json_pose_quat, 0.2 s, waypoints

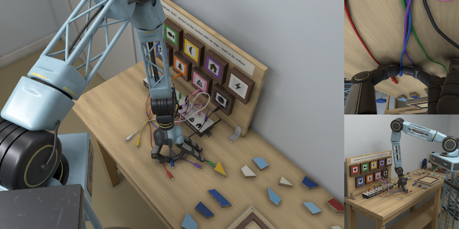R 325 -349 5, -34 -8 -94, 6 -100 6, 5, tips 0 -16 157, 30 122 160, 0 12 160, -30 118 163. Base. Camera -302 -284 1156, 60 -6 -80, -10 -99 0
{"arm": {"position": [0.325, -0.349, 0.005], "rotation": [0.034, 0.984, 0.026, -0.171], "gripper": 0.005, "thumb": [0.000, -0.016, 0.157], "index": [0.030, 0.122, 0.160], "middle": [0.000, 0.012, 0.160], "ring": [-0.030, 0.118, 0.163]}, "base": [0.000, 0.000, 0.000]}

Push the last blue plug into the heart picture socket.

{"arm": {"position": [0.325, -0.349, 0.007], "rotation": [0.034, 0.984, 0.031, -0.172], "gripper": 0.000, "thumb": [0.000, -0.012, 0.155], "index": [0.030, 0.114, 0.166], "middle": [0.000, 0.004, 0.156], "ring": [-0.030, 0.112, 0.168]}}
